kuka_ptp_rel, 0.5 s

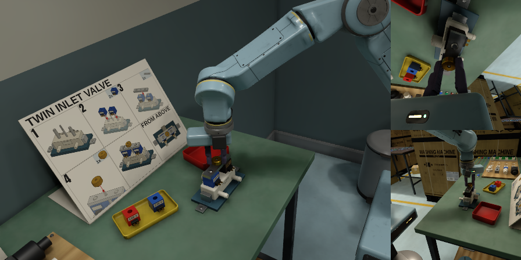R joints -17 30 19 93 -30 69 -101, 517 264 102, 0 0 -100, -86 -52 0, 24. Torso joints 445. Base. Camera 160 803 603, 53 -66 -53, -82 -57 -11

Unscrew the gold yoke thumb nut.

PTP_REL {A1 7.44, A2 2.43, A3 10.22, A4 -1.27, A5 -7.28, A6 2.00, A7 -52.20}
GRIP(14.5)
